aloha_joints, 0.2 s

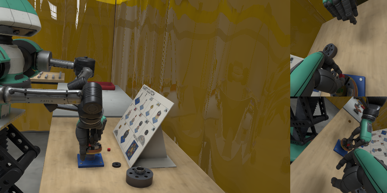R joints 80 78 -75 87 123 -91 -91, 420 -378 991, 0 -1 -100, -18 98 -1, 12, tips 15 28 124, 15 66 125, 6 44 74, -10 40 67, -21 40 59. L joints 92 5 -96 96 55 -61 58, 420 -189 953, 0 0 -100, -74 67 0, 1, tips 16 -36 124, 16 -59 125, 7 -45 63, -10 -43 56, -22 -42 51. Torso joints 283. Base. Camera 532 -1151 1337, 8 98 -20, 99 -6 9
[1.600, 0.092, -1.675, 1.670, 0.963, -1.070, 1.011, 0.01, 0.016, -0.036, 0.124, 0.016, -0.059, 0.125, 0.007, -0.045, 0.063, -0.010, -0.043, 0.056, -0.022, -0.042, 0.051, 1.388, 1.354, -1.301, 1.521, 2.154, -1.584, -1.584, 0.13, 0.015, 0.028, 0.124, 0.015, 0.066, 0.125, 0.006, 0.044, 0.074, -0.010, 0.040, 0.067, -0.021, 0.040, 0.059, 0.283, 0.000, 0.000, 0.000]

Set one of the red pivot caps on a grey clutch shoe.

[1.596, 0.098, -1.680, 1.681, 0.941, -1.065, 1.024, 0.00, 0.017, -0.045, 0.121, 0.017, -0.051, 0.123, 0.007, -0.044, 0.063, -0.011, -0.043, 0.056, -0.022, -0.042, 0.051, 1.388, 1.354, -1.301, 1.522, 2.153, -1.584, -1.583, 0.13, 0.015, 0.027, 0.124, 0.015, 0.066, 0.125, 0.006, 0.044, 0.074, -0.010, 0.040, 0.067, -0.021, 0.040, 0.059, 0.283, 0.000, 0.000, 0.000]
